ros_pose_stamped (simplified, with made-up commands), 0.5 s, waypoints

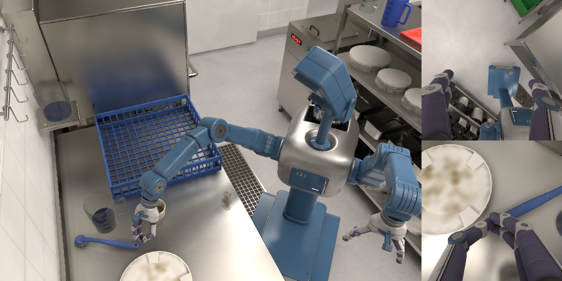R 698 -508 61, 49 -2 -87, -6 -100 -1, 0, tips 0 -4 145, 12 4 146, -12 4 146. L 550 225 300, 0 0 -100, 0 -100 0, 126, tips 0 75 145, 12 -74 147, -12 -74 147. Camera 1198 -9 1218, -66 -29 -70, -40 92 0
right_pose: {position: {x: 0.6983, y: -0.5077, z: 0.0614}, orientation: {x: 0.966, y: -0.031, z: 0.255, w: 0.004}}
right_gripper: {position: 0.0000}
right_thumb: {thumb_x: 0.0000, thumb_y: -0.0044, thumb_z: 0.1446}
right_index: {index_x: 0.0115, index_y: 0.0038, index_z: 0.1463}
right_middle: {middle_x: -0.0115, middle_y: 0.0037, middle_z: 0.1463}
left_pose: {position: {x: 0.5499, y: 0.2247, z: 0.3002}, orientation: {x: 1.000, y: 0.000, z: 0.001, w: 0.000}}
left_gripper: {position: 0.1261}
left_thumb: {thumb_x: 0.0000, thumb_y: 0.0751, thumb_z: 0.1454}
left_index: {index_x: 0.0115, index_y: -0.0741, index_z: 0.1465}
left_middle: {middle_x: -0.0115, middle_y: -0.0741, middle_z: 0.1465}

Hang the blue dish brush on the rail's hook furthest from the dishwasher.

right_pose: {position: {x: 0.7153, y: -0.5348, z: 0.0431}, orientation: {x: 0.958, y: -0.047, z: 0.283, w: 0.013}}
right_thumb: {thumb_x: 0.0000, thumb_y: -0.0022, thumb_z: 0.1443}
right_index: {index_x: 0.0115, index_y: 0.0022, index_z: 0.1456}
right_middle: {middle_x: -0.0115, middle_y: 0.0015, middle_z: 0.1454}
left_pose: {position: {x: 0.5504, y: 0.2249, z: 0.3005}, orientation: {x: 1.000, y: 0.000, z: -0.001, w: 0.000}}
